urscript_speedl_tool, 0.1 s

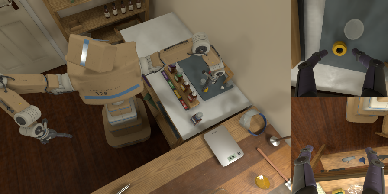R -522 959 191, 0 100 0, 97 0 25, 126, tips 0 -74 146, 0 74 147. L 449 1100 605, 0 100 0, 73 0 68, 59, tips 0 38 146, 0 -37 146. Base. Camera 1145, -1 90 43, 100 1 0

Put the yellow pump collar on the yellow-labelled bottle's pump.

speedl(in_tool([0.000, 0.000, 0.000, 0.00, 0.00, 0.00]), a=5) # right
rq_move(0) # right
set_thumb([0.000, 0.000, 0.000]) # right
set_index([0.000, 0.000, 0.000]) # right
speedl(in_tool([-0.002, -0.004, 0.050, 0.03, -0.07, 0.00]), a=5) # left
rq_move(155) # left
set_thumb([0.000, -0.009, 0.000]) # left
set_index([0.000, 0.000, 0.000]) # left
set_base([0.000, 0.000, 0.00])
